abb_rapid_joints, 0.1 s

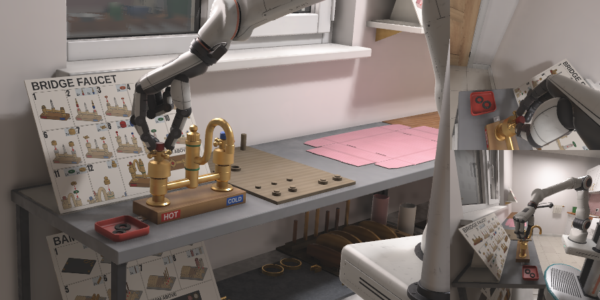R joints -36 13 101 18 42 -57, 511 433 166, 0 1 -100, 44 90 1, 12, tips 21 48 177, 34 83 178, 9 80 178, -14 61 80, -31 59 72. Torso joints 407. Base. Camera -927 921 559, 88 -39 -26, -39 -92 4
MoveAbsJ [-36.1,12.7,100.7,18.5,41.8,-57.4], vmax, fine, tool0;
g_MoveTo 12.4;
Set_thumb [21.0,48.0,176.5];
Set_index [34.1,83.4,178.2];
Set_middle [9.0,79.8,178.0];
Set_ring [-14.1,61.3,79.5];
Set_little [-31.2,59.5,72.1];
Set_torso [406.9];
Set_base [0.0,0.0,0.0];

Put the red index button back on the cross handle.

MoveAbsJ [-36.2,12.3,100.5,17.8,42.4,-57.0], vmax, fine, tool0;
g_MoveTo 17.1;
Set_thumb [21.0,45.0,176.5];
Set_index [34.1,86.4,178.2];
Set_middle [9.0,83.4,178.0];
Set_ring [-14.3,61.7,79.2];
Set_little [-30.5,59.0,72.5];
Set_base [-0.1,0.0,0.0];
